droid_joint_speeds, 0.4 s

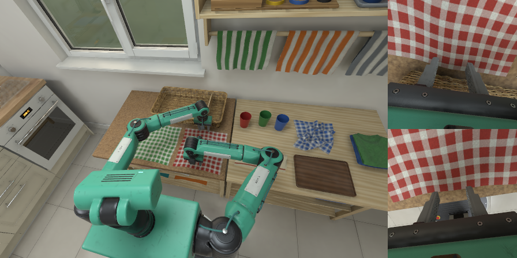R joints 77 27 -89 118 77 -91 91, 447 -40 56, 0 1 -100, 0 -100 -1, 48. L joints 85 3 -92 59 86 -85 -123, 696 -43 61, 0 -1 -100, -3 100 -1, 49. Torso joints 543. Base. Camera 19 -242 1038, 55 22 -80, 23 -97 -11

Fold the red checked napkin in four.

[0.00, 0.00, 0.00, 0.00, 0.00, 0.00, 0.00, 0.56, -0.01, 0.00, 0.00, -0.01, 0.00, 0.00, -0.08, 0.56, 0.000, 0.000, 0.000, 0.000]
